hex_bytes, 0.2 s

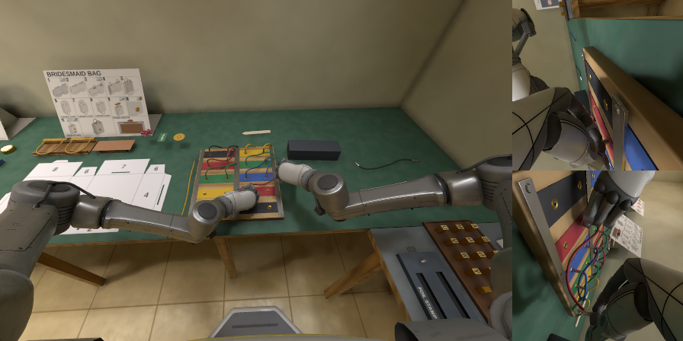R 119 527 480, 17 49 86, -98 0 20, 0, tips 18 42 122, 19 58 125, 7 48 68, -11 47 60. L -37 592 424, -3 49 87, -100 0 -3, 0, tips 19 -44 123, 19 -60 124, 7 -48 68, -11 -47 61. Base. Head -2 49. Camera 628, 0 75 66, 100 0 0

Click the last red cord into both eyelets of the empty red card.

80B8147FA800800800FFF8008008008008008008008008008008008007EA8067DA800800800FFF80081A8068007E0806800800800800800800800800800800800
